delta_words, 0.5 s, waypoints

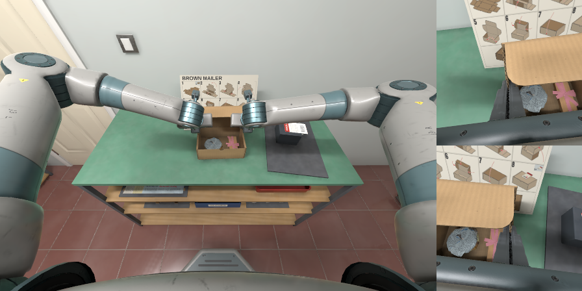R 115 505 541, 2 77 64, 100 1 -4, 2. L -93 505 538, -4 77 63, 100 0 7, 2. Base. Head 0 50. Camera 666, 0 77 64, 100 0 0

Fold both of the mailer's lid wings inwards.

R right 3 down 50 near 33 tipaway 30 ccw 2 close 2 L left 1 down 51 near 33 tipaway 30 cw 2 tipleft 1 close 2 B500500500
